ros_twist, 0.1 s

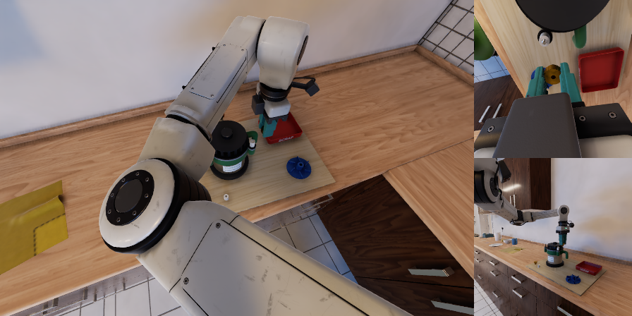R 813 15 210, 0 0 -100, 100 2 0, 23. Base. Head -14 59. Camera 508 178 600, 50 -13 -86, -25 -97 0

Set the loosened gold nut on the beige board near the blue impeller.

twist: {linear: {x: 0.016, y: -0.110, z: -0.204}, angular: {x: 0.01, y: 0.01, z: -2.03}}
gripper: {position: 0.000}
cmd_vel: {linear: {x: 0.000, y: 0.000}, angular: {z: 0.00}}
head: {pan: 0.00, tilt: 0.00}
